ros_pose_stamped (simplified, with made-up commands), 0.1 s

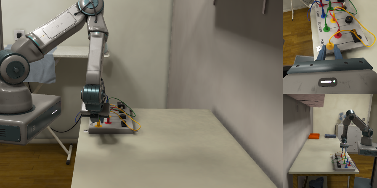R 337 190 62, -10 71 -70, 99 14 -1, 25. Camera 747 -1271 605, -15 95 -27, 99 17 4
pose: {position: {x: 0.3375, y: 0.1899, z: 0.0622}, orientation: {x: -0.606, y: -0.694, z: -0.252, w: 0.295}}
gripper: {position: 0.0253}

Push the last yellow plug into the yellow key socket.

pose: {position: {x: 0.3402, y: 0.1702, z: 0.0968}, orientation: {x: -0.606, y: -0.694, z: -0.253, w: 0.295}}
gripper: {position: 0.0403}
